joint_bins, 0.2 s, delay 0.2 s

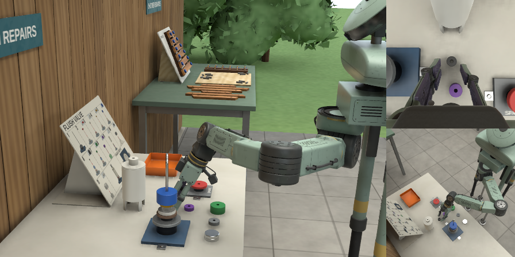R joints -64 99 92 130 -70 -72 -71, 705 -4 34, 46 0 -89, 0 -100 0, 43. Torso joints 604. Base. Camera 496 1372 691, 11 -95 -29, -99 -12 2

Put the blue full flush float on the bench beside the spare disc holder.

104 132 107 138 108 125 142 162 128 128 128 128
